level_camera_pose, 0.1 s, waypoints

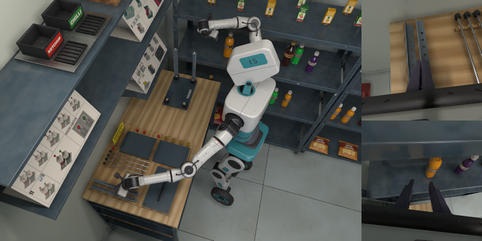R 210 1340 1557, 32 79 52, 86 -1 -52, 40. L -403 1689 624, -54 82 18, 31 0 95, 3. Base. Camera 1727, -1 83 55, 100 1 0
R553835639532579552586499448040 L399922406446582518531500595003 B500500500

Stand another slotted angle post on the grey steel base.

R553835639532579553586500448040 L399909406445582518530500595000
